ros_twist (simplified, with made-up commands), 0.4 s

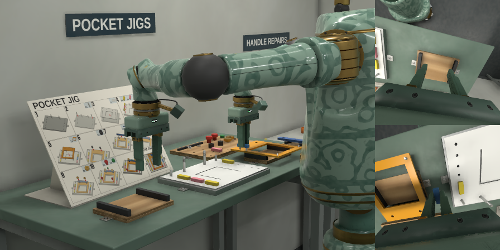R 367 -245 72, 0 -1 -100, 35 93 0, 13. L 487 263 126, 0 0 -100, 35 94 0, 50. Base. Camera -40 1518 479, 31 -93 -19, -95 -32 -2

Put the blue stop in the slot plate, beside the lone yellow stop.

right_twist: {linear: {x: -0.026, y: 0.161, z: -0.032}, angular: {x: 0.00, y: 0.00, z: 0.00}}
right_gripper: {position: 0.009}
left_twist: {linear: {x: 0.000, y: 0.000, z: 0.000}, angular: {x: 0.00, y: 0.00, z: 0.00}}
left_gripper: {position: 0.050}
cmd_vel: {linear: {x: 0.000, y: 0.000}, angular: {z: 0.000}}
